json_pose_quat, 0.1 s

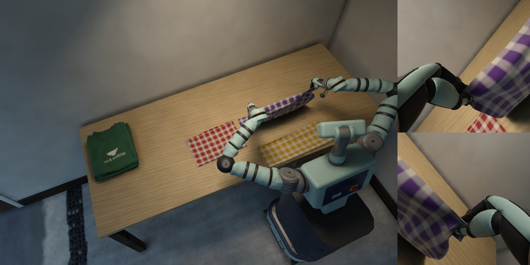R 544 -195 1045, 17 2 -99, 98 11 17, 0, tips 12 37 105, 18 42 105, 2 42 107. L 544 201 1046, 17 -2 -98, -97 17 -17, 0, tips 13 -37 104, 18 -41 105, 4 -35 104. Base. Camera -228 701 2394, 50 -12 -86, -37 -92 -9
{"right": {"position": [0.544, -0.195, 1.045], "rotation": [0.054, 0.665, 0.742, 0.065], "gripper": 0.000, "thumb": [0.012, 0.037, 0.105], "index": [0.018, 0.042, 0.105], "middle": [0.002, 0.042, 0.107]}, "left": {"position": [0.544, 0.201, 1.046], "rotation": [0.058, -0.641, 0.763, -0.065], "gripper": 0.000, "thumb": [0.013, -0.037, 0.104], "index": [0.018, -0.041, 0.105], "middle": [0.004, -0.035, 0.104]}, "base": [0.000, 0.000, 0.000]}

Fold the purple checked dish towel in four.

{"right": {"position": [0.533, -0.195, 1.032], "rotation": [0.044, 0.666, 0.742, 0.054], "thumb": [0.017, 0.069, 0.087], "index": [0.015, 0.021, 0.094], "middle": [0.005, 0.028, 0.099]}, "left": {"position": [0.533, 0.201, 1.033], "rotation": [0.047, -0.641, 0.764, -0.052], "thumb": [0.017, -0.064, 0.088], "index": [0.015, -0.019, 0.093], "middle": [0.004, -0.027, 0.098]}}
